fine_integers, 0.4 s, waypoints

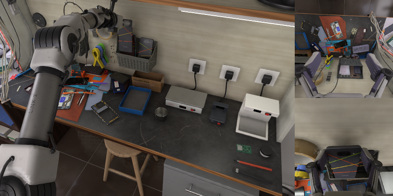R 887 -84 1129, 87 -3 -50, 1 -100 6, 74. L 564 249 1266, 0 0 -100, 0 100 0, 96. Camera 8 -573 1598, 66 29 -70, 38 -93 -2
88698,-8443,112922,26766,537,15469,7360,56425,24910,126617,-3,-31387,0,9599

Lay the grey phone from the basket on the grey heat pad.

84400,-13303,110900,27542,-5749,13879,5999,56369,24912,126650,-2,-31406,-9,9600
